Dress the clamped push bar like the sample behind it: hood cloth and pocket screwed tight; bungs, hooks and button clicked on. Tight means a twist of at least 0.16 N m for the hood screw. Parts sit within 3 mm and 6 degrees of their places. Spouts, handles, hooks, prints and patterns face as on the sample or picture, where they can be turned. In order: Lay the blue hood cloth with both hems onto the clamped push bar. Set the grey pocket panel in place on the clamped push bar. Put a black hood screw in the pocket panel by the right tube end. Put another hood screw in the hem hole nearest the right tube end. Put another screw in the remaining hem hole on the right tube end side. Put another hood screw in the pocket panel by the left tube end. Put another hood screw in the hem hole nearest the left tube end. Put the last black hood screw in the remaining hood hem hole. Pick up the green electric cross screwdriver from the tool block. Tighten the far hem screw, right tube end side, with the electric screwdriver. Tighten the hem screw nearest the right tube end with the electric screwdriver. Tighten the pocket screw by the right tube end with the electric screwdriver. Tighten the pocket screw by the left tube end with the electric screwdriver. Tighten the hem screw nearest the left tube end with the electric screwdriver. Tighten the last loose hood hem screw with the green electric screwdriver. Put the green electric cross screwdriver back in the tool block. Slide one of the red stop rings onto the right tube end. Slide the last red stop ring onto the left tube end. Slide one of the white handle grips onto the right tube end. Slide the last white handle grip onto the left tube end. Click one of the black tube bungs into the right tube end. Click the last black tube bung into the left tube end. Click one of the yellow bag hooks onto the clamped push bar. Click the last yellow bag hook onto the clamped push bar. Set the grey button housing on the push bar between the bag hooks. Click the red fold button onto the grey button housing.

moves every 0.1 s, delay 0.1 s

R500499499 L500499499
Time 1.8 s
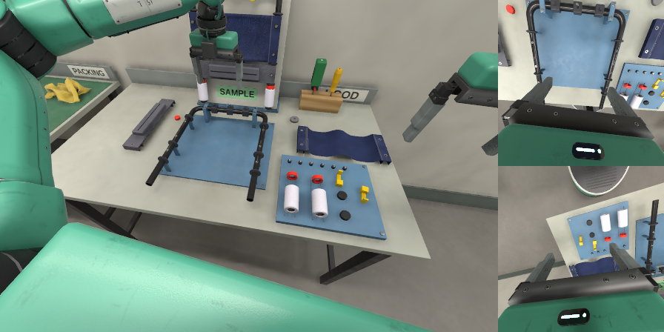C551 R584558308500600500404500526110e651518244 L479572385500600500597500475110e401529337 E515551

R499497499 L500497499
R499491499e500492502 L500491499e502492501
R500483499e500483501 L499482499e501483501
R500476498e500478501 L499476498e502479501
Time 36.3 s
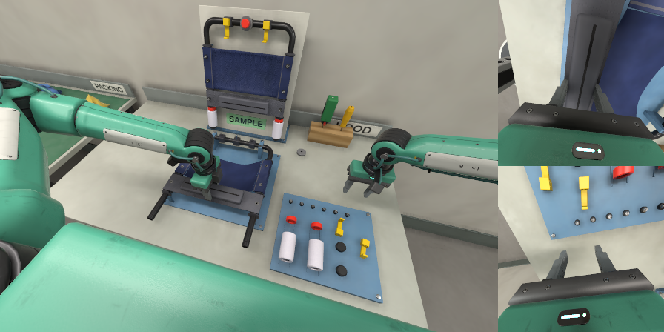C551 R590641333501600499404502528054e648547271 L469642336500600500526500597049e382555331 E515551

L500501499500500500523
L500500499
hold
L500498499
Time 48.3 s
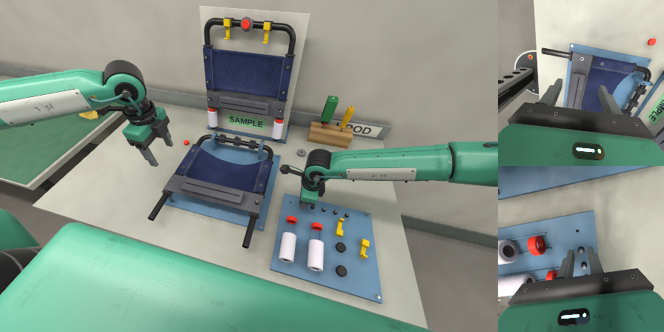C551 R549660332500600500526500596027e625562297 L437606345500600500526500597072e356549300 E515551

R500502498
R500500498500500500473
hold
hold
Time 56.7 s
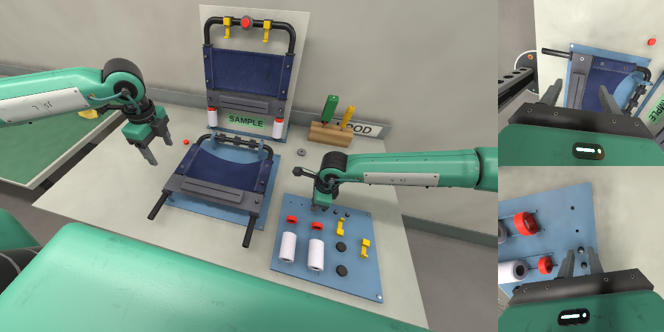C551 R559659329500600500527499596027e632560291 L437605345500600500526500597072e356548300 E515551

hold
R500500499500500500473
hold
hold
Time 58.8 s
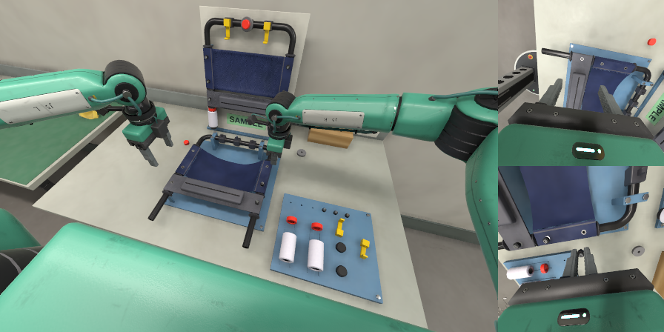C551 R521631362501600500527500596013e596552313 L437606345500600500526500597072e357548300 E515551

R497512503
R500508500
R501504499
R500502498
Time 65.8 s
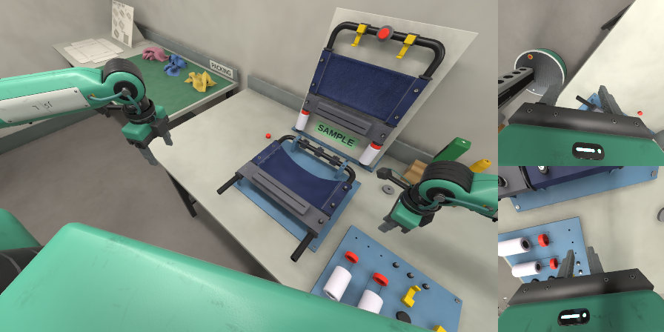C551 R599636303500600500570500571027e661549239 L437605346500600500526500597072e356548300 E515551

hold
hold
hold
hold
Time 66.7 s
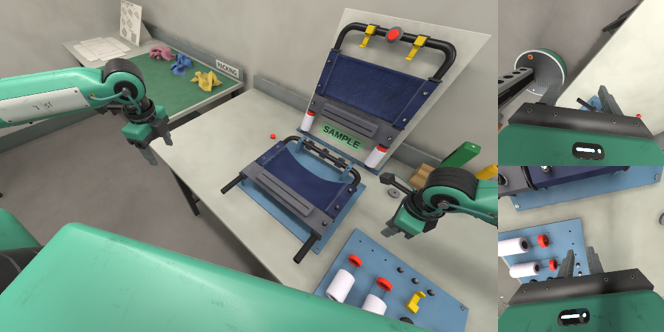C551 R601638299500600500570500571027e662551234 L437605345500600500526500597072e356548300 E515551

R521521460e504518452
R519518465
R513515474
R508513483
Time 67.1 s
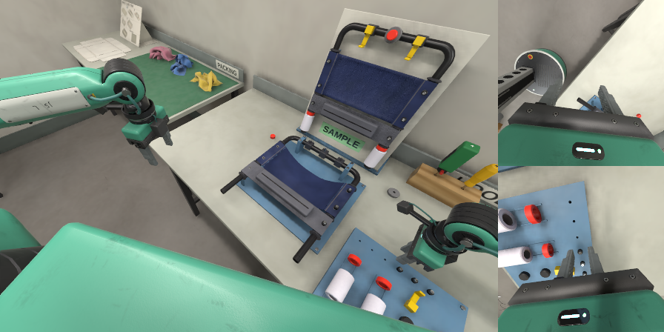C551 R610647284500600500570500571027e663558214 L437605346500600500526500597072e356548301 E515551

R504509492
R502506497
R501504498
R500502499
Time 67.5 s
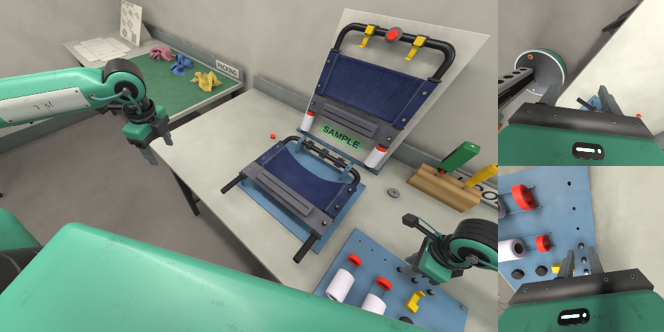C551 R613652279500600500570500571027e663559209 L437605346500600500526500597072e356548301 E515551

hold
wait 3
R499500499
hold
R499499500
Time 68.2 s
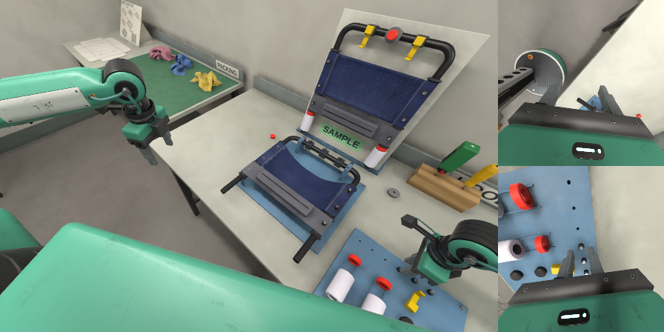C551 R613652279500600500570500571027e663559209 L437605346500600500526500597072e356548301 E515551

hold
hold
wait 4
R501509498
R501517497
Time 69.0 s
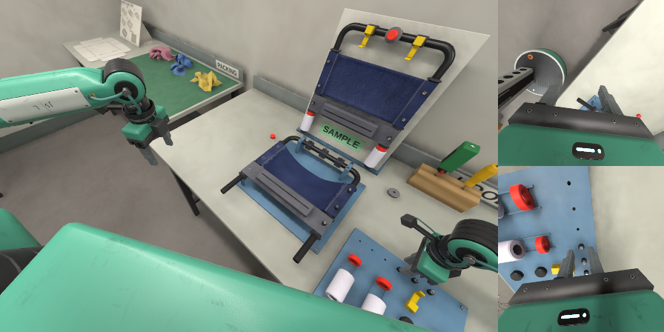C551 R613653279500600500570500571027e663559210 L437605346500600500526500597072e356548301 E515551

R501519498
R500516499
R500509499
hold
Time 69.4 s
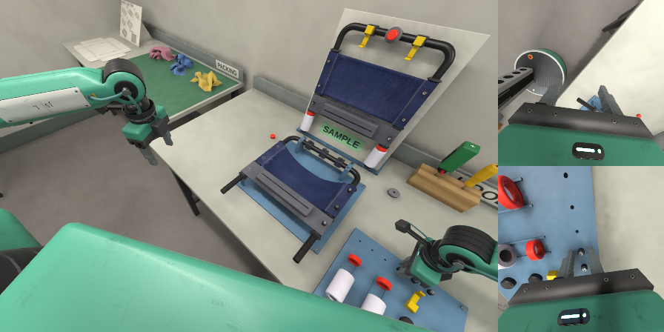C551 R613660279500600500570500571027e663561213 L437605346500600500526500597072e356548301 E515551

hold
R500501499500500499473
hold
R500501499500500500500
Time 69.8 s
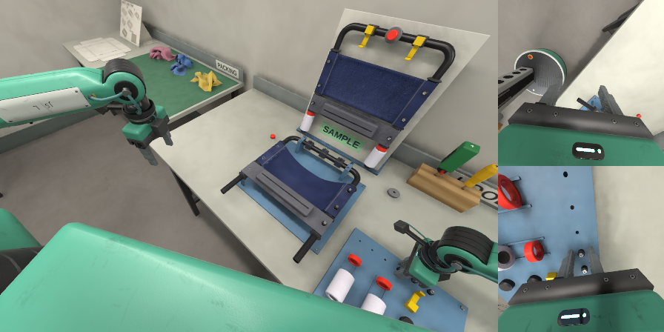C551 R613660279500600500570500571027e663561213 L437605346500600500526500597072e356548301 E515551

hold
hold
hold
R500490499
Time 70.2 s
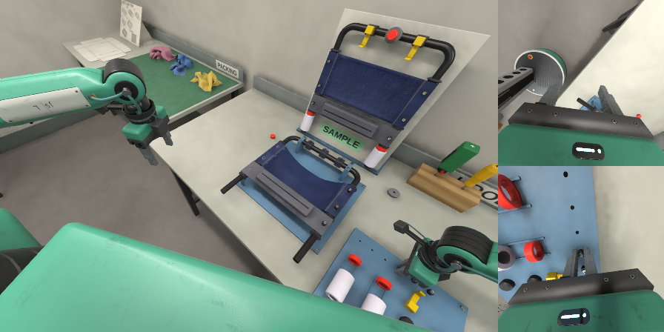C551 R613660279500600500570500571013e663561213 L437605346500600500526500597072e356548301 E515551

R497479501
R488467507
R480461514
R475459519
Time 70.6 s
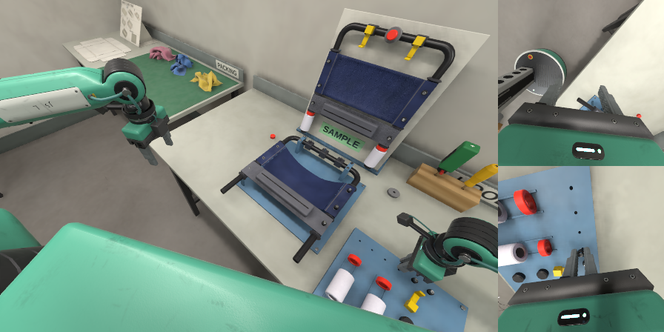C551 R610650281500600500570500571013e663560212 L437605346500600500526500597072e356548301 E515551

R472461520
R468466522
R465472525
R463481528
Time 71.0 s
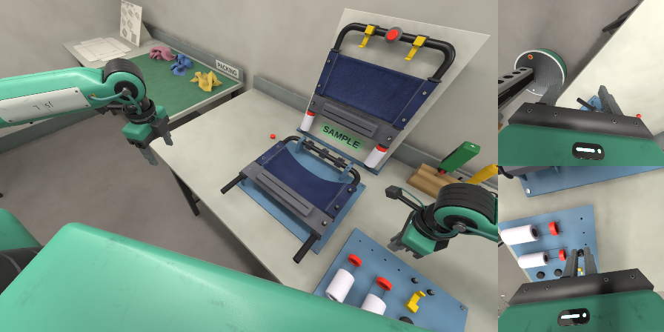C551 R597634291501600500570500571013e663556226 L437605346500600500526500597072e356548301 E515551

R461489530
R458495531e482492563
R458498531
R459499530
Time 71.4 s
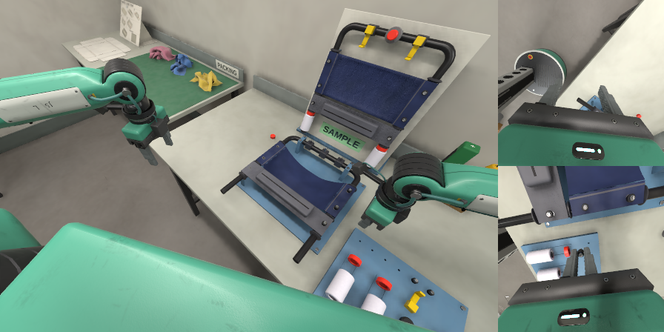C551 R577630306501600499570500571013e654552259 L437605346500600500526500597072e356548300 E515551

R458499530
R459499530e469498549
R459499530
R459498531
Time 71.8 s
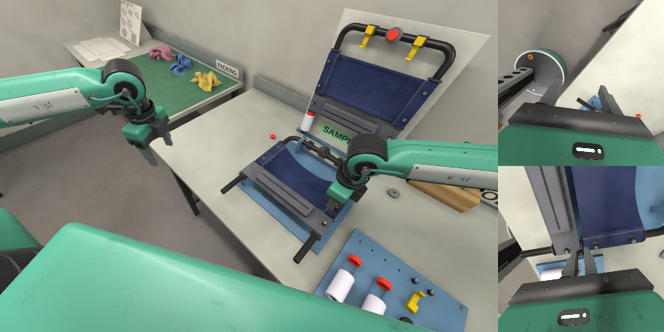C551 R560630318501600499570500571013e644552277 L437605345500600500526500597072e356548300 E515551

R459499530
R459499530
R460499530e462502532
R460499530e461501529
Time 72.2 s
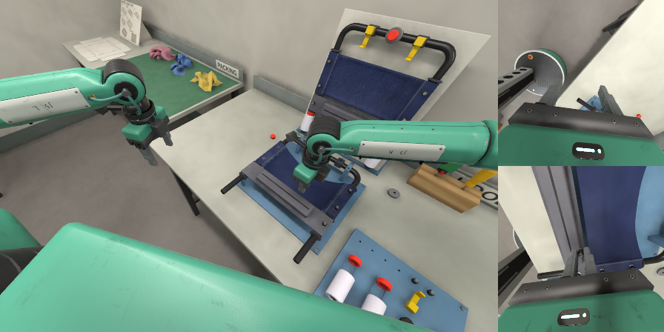C551 R542630332501600499570500571013e628553295 L437605345500600500526500597072e356548300 E515551

R460498530e459504527
R459498530e457505525
R460499530e456504522
R460500530
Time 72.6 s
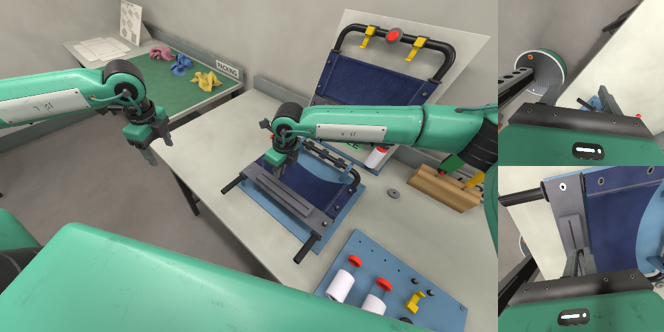C551 R521629347501600499570500571013e604554309 L437605345500600500526500597072e356548300 E515551

R460499530
R464500527
R471504522
R482509514
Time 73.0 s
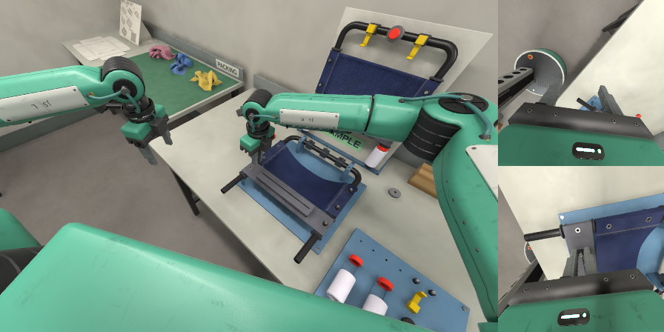C551 R505630360501600499570500571013e586556316 L437604345500600500526500597072e357548300 E515551

R491513507
R498511503
R500507500
R501504499
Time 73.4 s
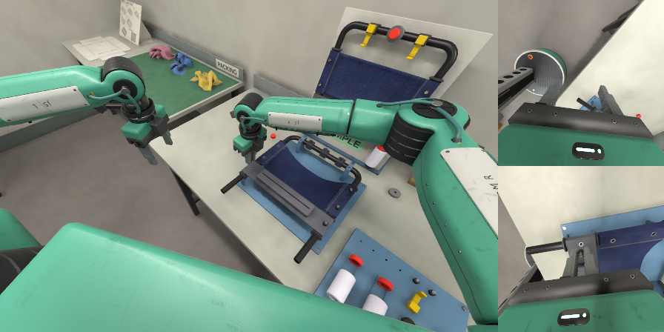C551 R502634362501600500570500571013e582559316 L437604345500600500526500597072e357548300 E515551

hold
R501500499
hold
hold
hold
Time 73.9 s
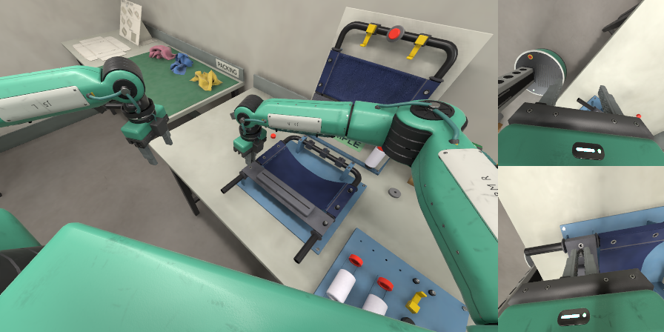C551 R502635362501600500570500571013e582560316 L437604345500600500526500597072e357548300 E515551

hold
hold
R501498498
hold
R501499498
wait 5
R501505499500500501500
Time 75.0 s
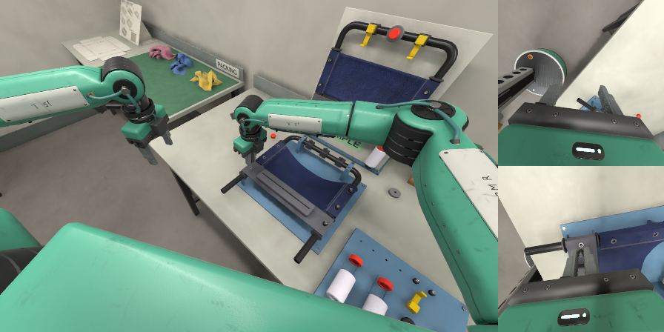C551 R502635362501600500570500571013e582560316 L437604345500600500526500597072e357548300 E515551

R501511499
R501513499
R500511499
R500508498
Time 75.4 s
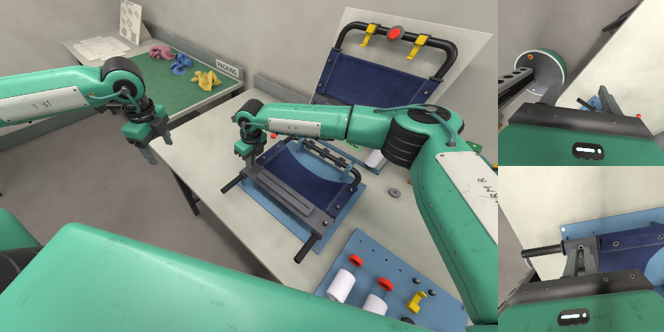C551 R502640362500600500570500571013e581563316 L437604345500600500526500597072e356548300 E515551

R500506498
hold
R501502498
hold
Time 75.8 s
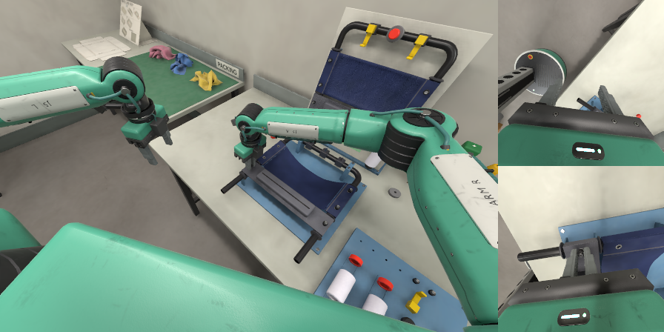C551 R502642362500600500570500571013e581564316 L437604345500600500526500597072e357548300 E515551

hold
R501500499500500500514
R501499499
hold
hold
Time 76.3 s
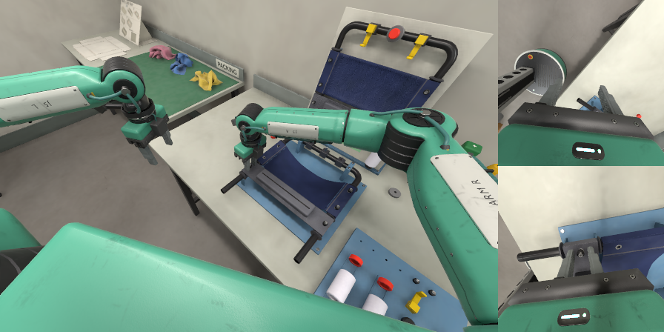C551 R502642362500600500570500571027e581564316 L437604345500600500526500597072e357548300 E515551

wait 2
R502487498
R505476495
R515470487
R527471479
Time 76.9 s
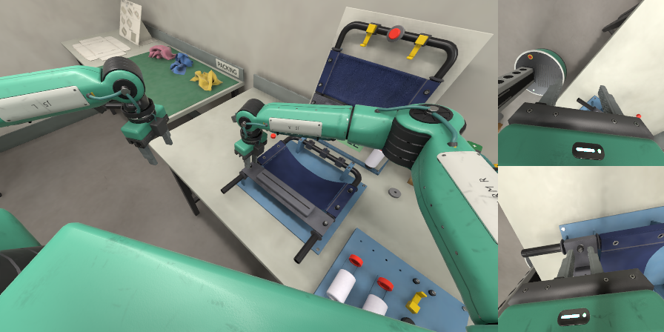C551 R504635360500600500570500571027e586559315 L437604345500600500526500597072e357548300 E515551

R536482472
R542496467
R544502466
R543503466e542495480
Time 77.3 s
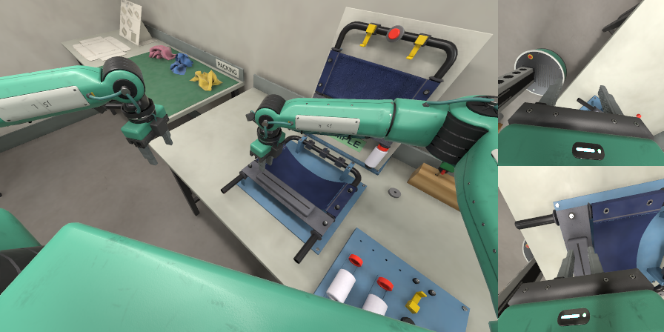C551 R519629348500600500570500571027e606554309 L437604345500600500526500597072e356548300 E515551

R543503466
R543502466
R544503466
R543503466
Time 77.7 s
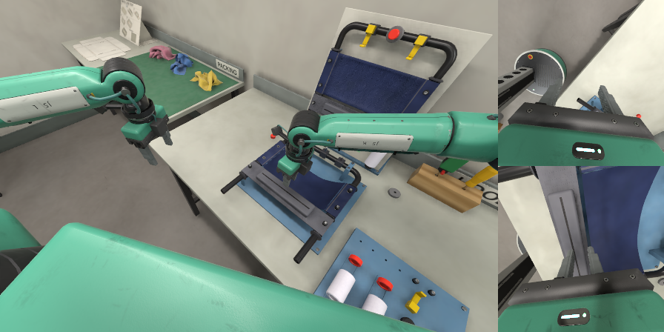C551 R536631336499600500570500571027e621553300 L437604345500600500526500597072e356548300 E515551

R543503466
R543503466e538498462
R543503466e535496460
R543502467
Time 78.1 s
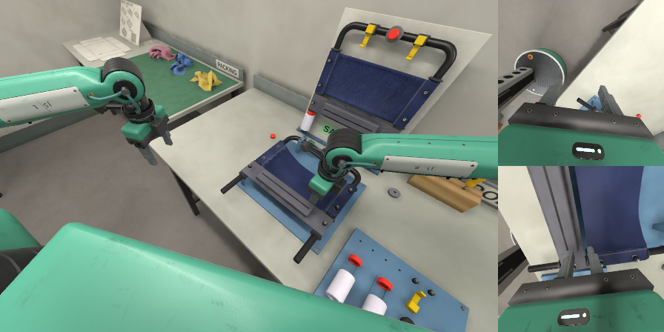C551 R555633321499600500570501571027e638553284 L437604345500600500526500597072e356548300 E515551

R543503466
R543503466
R543503466
R542502466e523501442
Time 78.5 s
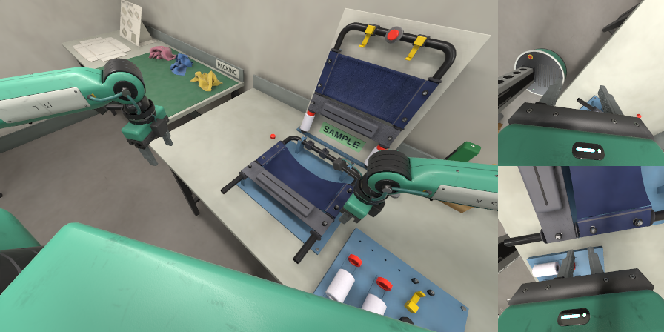C551 R574634307499600500570501571027e653554262 L437605345500600500526500597072e356548300 E515551

R543502466e519502438
R542503467e515504436
R542503467e510505434
R542503466
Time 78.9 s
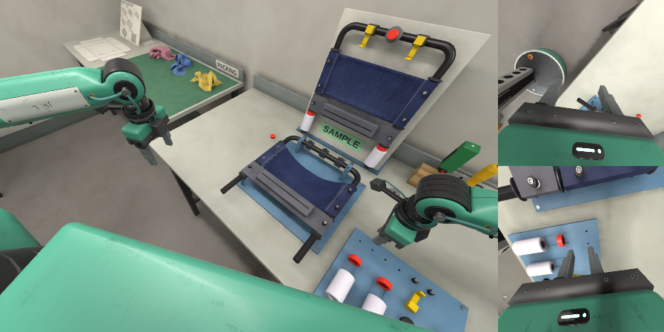C551 R595636291499600500570501571027e663556226 L437605346500600500526500597072e356548300 E515551

R542507466
R540512468
R532521474
R525528480
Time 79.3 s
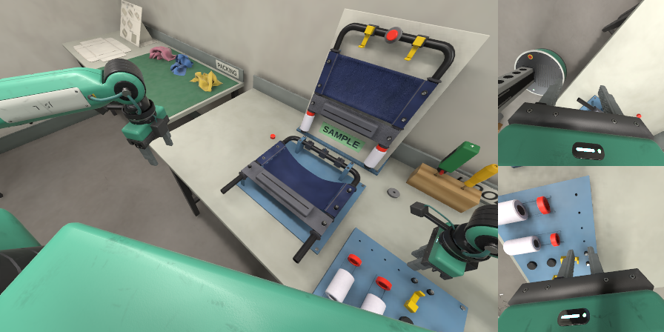C551 R613640277499600500570501571027e661559199 L437605346500600500526500597072e356548301 E515551

R517525487
R510518492
R504512496
R501507498
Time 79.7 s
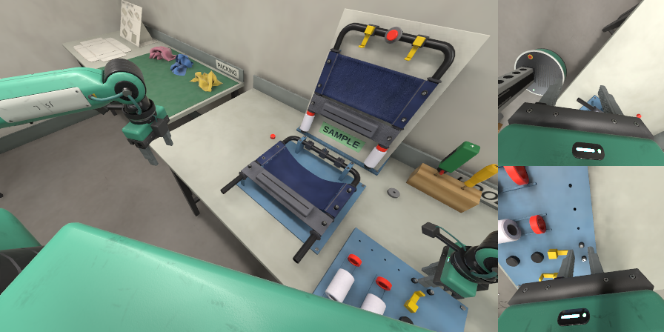C551 R620650272499600500570501571027e660560195 L437605346500600500526500597072e356548301 E515551

R500504499
R500502499
hold
hold
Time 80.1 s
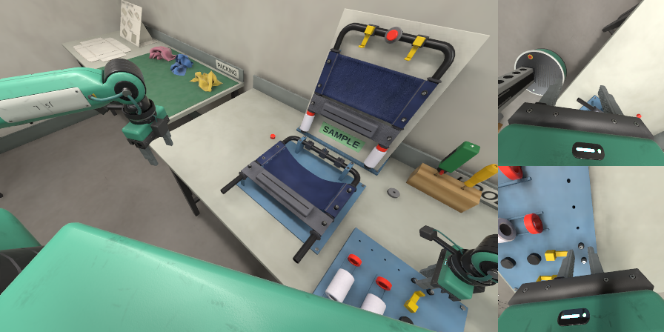C551 R620653272499600500570501571027e661560196 L437605346500600500526500597072e356548301 E515551

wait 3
R499499500
hold
R499500500
hold
hold
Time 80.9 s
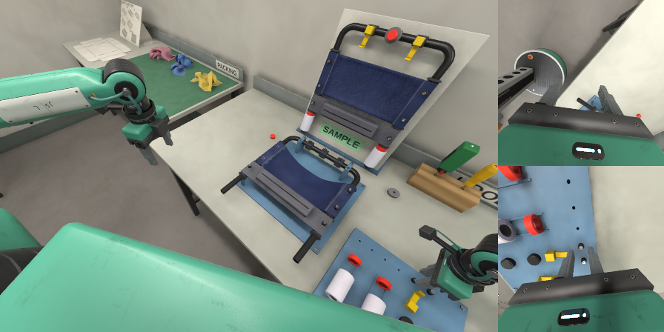C551 R620653272499600500570500571027e661560196 L437605346500600500526500597072e356548301 E515551

hold
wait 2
R500508499
R500516498500500499500
R501518498
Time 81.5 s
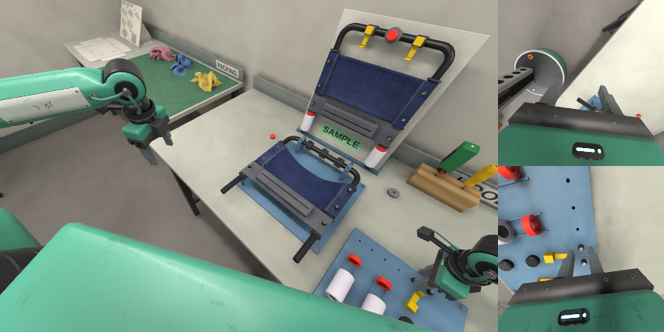C551 R620655272500600500570500571027e661560197 L437605346500600500526500597072e356548301 E515551

R501515499
R500508499
hold
R499500499
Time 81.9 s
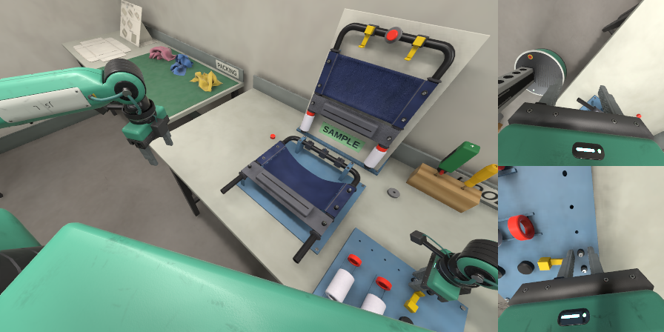C551 R620661272500600500570500571027e662561201 L437605346500600500526500597072e356548301 E515551

R499500499500500500473
hold
hold
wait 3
R499489500
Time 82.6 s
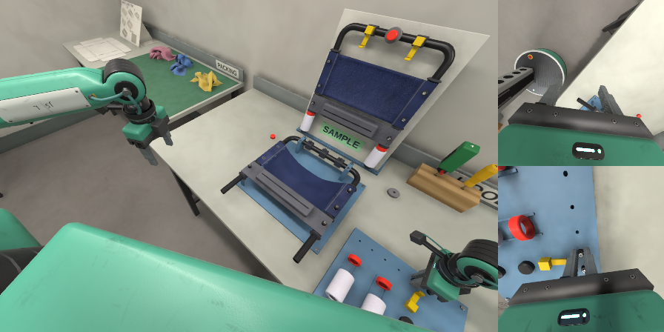C551 R620661272500600500570500571013e662561201 L437605346500600500526500597072e356548301 E515551

R497476502
R489466509
R481460518
R476458523
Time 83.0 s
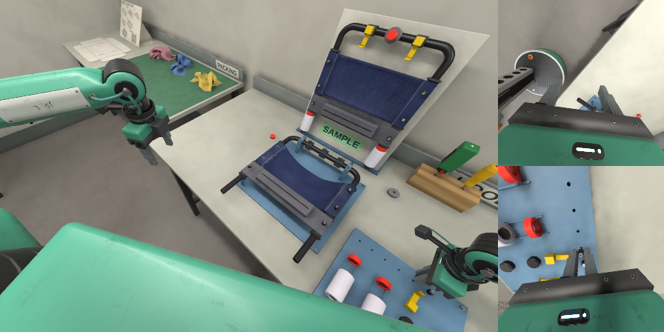C551 R617649275500600500570500571013e662560202 L437605346500600500526500597072e356548301 E515551

R473460526
R470466529
R467474531e502490556 Le501500501
R464483534e498490563
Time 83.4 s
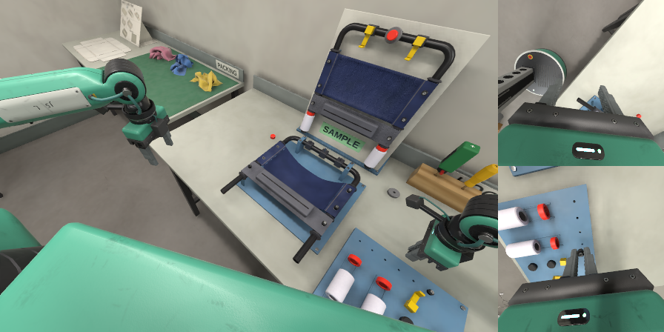C551 R604633287500600499570500571013e663557221 L437605346500600500526500597072e356548301 E515551

R462490537e493492567
R461496537e487494568
R461498537e483496564
R461499537e479498561
